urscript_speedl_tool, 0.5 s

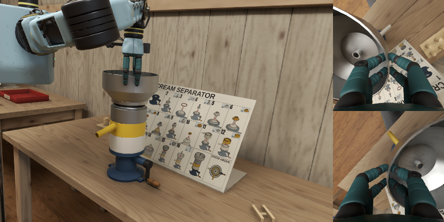R -106 98 813, 0 100 0, -16 0 99, 0, tips 19 -7 130, 19 7 131, -19 6 130, -19 -7 131. L -136 98 1005, 0 100 0, -16 0 99, 0, tips 19 5 130, 19 -8 131, -19 -7 130, -19 6 131. Base. Camera 473, 2 22 97, 100 -9 0

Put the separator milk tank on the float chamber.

speedl(in_tool([-0.001, -0.002, 0.026, 0.00, 0.00, 0.00]), a=5) # right
rq_move(255) # right
set_thumb([0.000, 0.000, 0.000]) # right
set_index([0.000, 0.000, 0.000]) # right
set_middle([0.000, 0.000, 0.000]) # right
set_ring([0.000, 0.000, 0.000]) # right
speedl(in_tool([-0.002, 0.000, 0.025, 0.00, 0.00, 0.00]), a=5) # left
rq_move(255) # left
set_thumb([0.001, 0.003, 0.001]) # left
set_index([-0.002, -0.001, 0.002]) # left
set_middle([-0.002, 0.001, 0.000]) # left
set_ring([0.000, 0.000, 0.000]) # left
set_base([0.000, 0.000, 0.000])
